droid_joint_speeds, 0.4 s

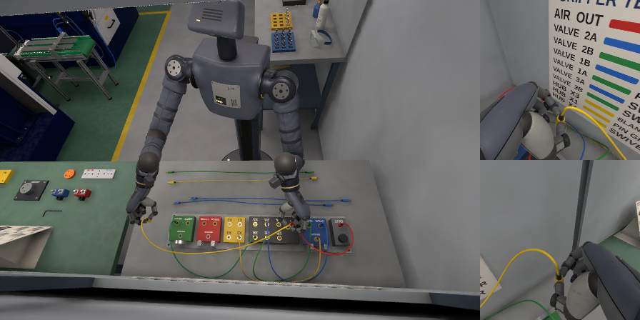R joints 47 16 -32 99 8 -87 83, 676 -117 292, 42 42 -81, 77 -63 8, 2, tips 17 34 107, 18 57 108, 6 45 63, -11 43 55, -22 42 51. L joints 25 20 5 125 -5 -102 74, 556 366 306, 62 -18 -76, -33 -94 -5, 2, tips 18 -34 107, 18 -57 108, 6 -45 63, -10 -43 55, -22 -42 50. Torso joints 806. Base. Camera 730 314 1053, -44 -22 -87, -31 95 -8

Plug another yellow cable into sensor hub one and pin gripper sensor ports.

[-0.06, -0.17, -0.38, -0.27, -0.27, 0.20, 0.65, 1.00, 0.003, 0.017, -0.015, 0.003, -0.015, -0.015, 0.000, 0.000, 0.000, 0.000, 0.000, 0.000, 0.000, 0.000, 0.000, -0.17, -0.24, -0.35, -0.04, -0.38, 0.09, 0.31, 1.00, 0.000, 0.000, 0.000, 0.000, 0.000, 0.000, 0.000, 0.000, 0.000, 0.000, 0.000, 0.000, 0.000, 0.000, 0.000, -0.002, 0.000, 0.000, 0.000]
